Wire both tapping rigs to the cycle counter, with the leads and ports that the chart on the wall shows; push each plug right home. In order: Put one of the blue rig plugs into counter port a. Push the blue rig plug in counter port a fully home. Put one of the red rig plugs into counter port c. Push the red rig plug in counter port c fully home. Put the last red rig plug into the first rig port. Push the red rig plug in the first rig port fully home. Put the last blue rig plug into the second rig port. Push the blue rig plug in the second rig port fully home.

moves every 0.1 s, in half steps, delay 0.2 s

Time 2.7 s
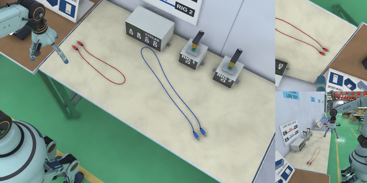C563 R407749421500600500418500557142t500418647i571541647m429541647e361663351

hold
R516500491500506500500
R542500480500514500500
R572500460500524500500
R597500440500534500500
R609500423500540500500
R609500412498542499500
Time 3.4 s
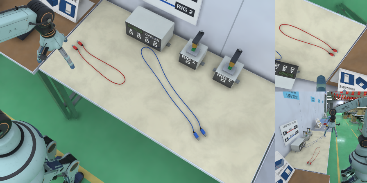C563 R421749413499600500429499571142t500418647i571541647m429541647e363663353

R601500403499542497500
R594500395499540497500
R583500389497540497500
R577502382496540499500
R568502379498540499500
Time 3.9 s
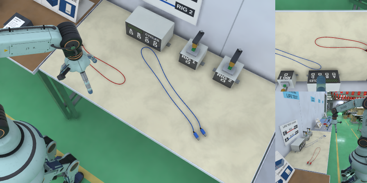C563 R446749387499600501460499592142t500418647i571541647m429541647e369664356

R559500375498538499500
R543500392496532499500
R523500427496522499500
R511500461496512499500
R503500486
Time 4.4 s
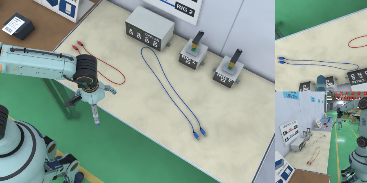C563 R460749358499600501490499599142t500418647i571541647m429541647e376665355

hold
R500500500
Rt500501500i499499500m501499500
Ri496498501m504498501
Rt500517505i484491505m516491505
Rt500518506i484491505m516491505
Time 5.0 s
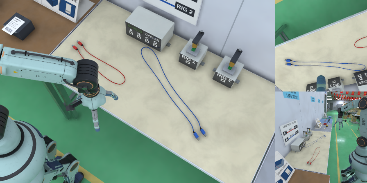C563 R460749356499600499492501600142t500419647i570540647m430540647e376665355

Rt500515504i484491504m516491504
Rt500508501i484491502m516491502
Ri484491501m516491501
Rt500505500i484491500m516491500
Rt500506500i484491499m516491499
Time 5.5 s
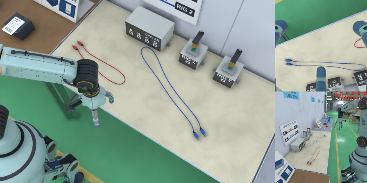C563 R460749356500600499492501600097t500439652i547527652m453527652e376665355

Rt500507499i484491498m516491498
Rt500508499i485491497m515491497
Rt500509498i485491496m515491496
Rt500509498i485491495m515491495
Rt500509497i486492494m514492495
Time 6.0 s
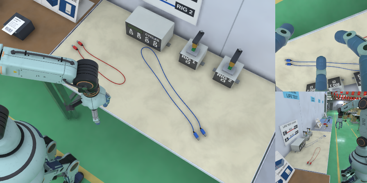C563 R460749356500600499492501600053t500449651i523513650m477513650e376665355

R500504500t500508497i486492493m513493495
R500512500i487492492m511494495e500512500
R500522500i489494493e497524501
R499530497t500501499e497538501
R499536497e497544501
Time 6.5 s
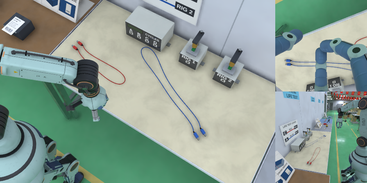C563 R460751357499600499492501600018t500462647i505501642m493502644e376667355

R500546500e499548502
R500552500e501548503
R500546500e499544502
R500540500e499542502
R499538502e499540502
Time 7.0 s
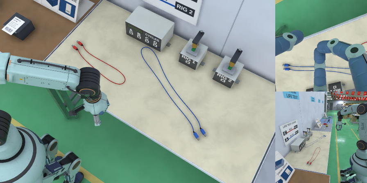C563 R460763356499600499492501600017t500463646i504500641m493502644e376680355

R499540502e499540502
R502542501e501540503
R502540501e501540503
R500538500e499540502
R500540500e499540504
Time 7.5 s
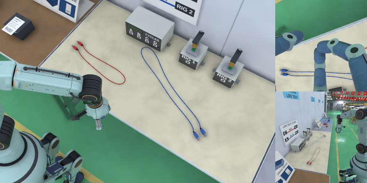C563 R460774356499600499492501600016t500463646i504500641m493502644e376691356

R500544500e500540504
R502542501e500540504
R501542503e500542506
R499544502e500544506
R500544500e499544508
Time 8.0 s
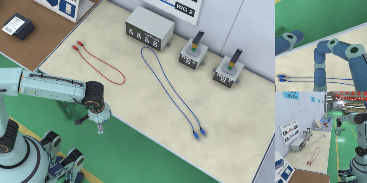C563 R460785357500600499492501600016t500463646i504500641m493502644e377702357

R502542501e501544509
R502542501e501544509
R500538500e498544510
R500540500e498546510
R500542500e499548513
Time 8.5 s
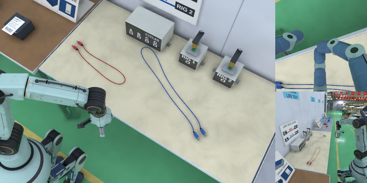C563 R460796357500600499492501600016t500463646i504500641m493502644e377713360

R500542500e497546512
R499534497e497544512
R499526497e496542511
R500516500e497528507
R500508500
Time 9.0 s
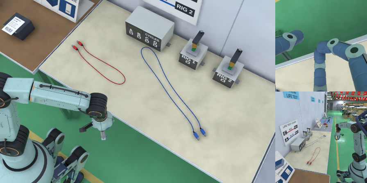C563 R460807357500600499492501600016t500463646i504500641m493502644e376726363

hold
hold
hold
hold
hold
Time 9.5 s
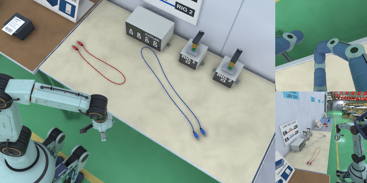C563 R460808356500600499492501600016t500463646i504500641m493502644e376727363

B500499500
B501496500
B503493500
B504490501
B505487501
B506484501
B506481500
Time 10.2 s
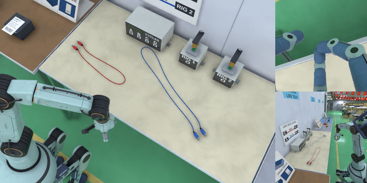C563 R463808356500600499491501600016t500463646i504500641m493502644e380727362

B507479500
B508477501
B510474502
B511472501
B511470501
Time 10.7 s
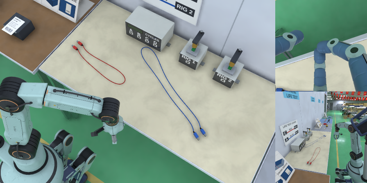C563 R475808353500600499491501600016t500463646i504500641m493502644e392727359

B511468501
B512466502
B513464502
B513463501
B513463501
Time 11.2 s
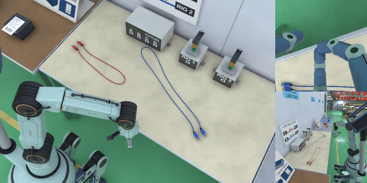C563 R492808349500600499491501600016t500463646i504500641m493502644e410727354

B514462502
B514461502
B514460501
B514460501
B514460502
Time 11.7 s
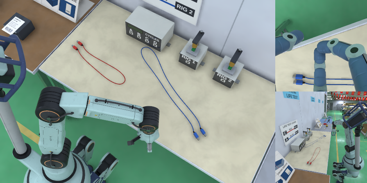C563 R514808344500600499490501600016t500463646i504500641m493502644e432727348

B514461502
B514461502
B514462501
B514462501
B513464501
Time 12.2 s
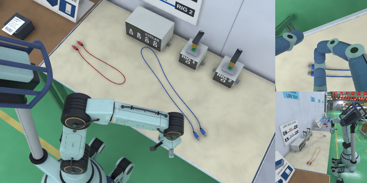C563 R535808339500600499489501599016t500463646i504500641m493502644e454727343

B513465502
B512466502
B511468501
B511470501
B510472501
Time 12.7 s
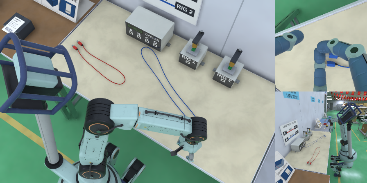C563 R556808334500600499489501599016t500463646i504500641m493502644e473727338

B509474501
B508477501
B508479501
B507482501
B506485501
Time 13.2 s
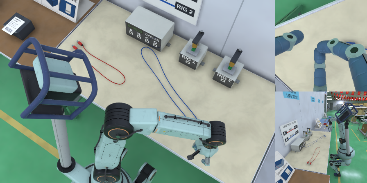C563 R570808331500600499489501599016t500463646i504500641m493502644e487727335

B504487501
B503490500
B502493500
B502496500
hold
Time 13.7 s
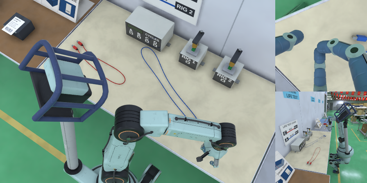C563 R578808329499600499488501599016t500463646i504500641m493502644e493727333

hold
hold
hold
hold
E505500
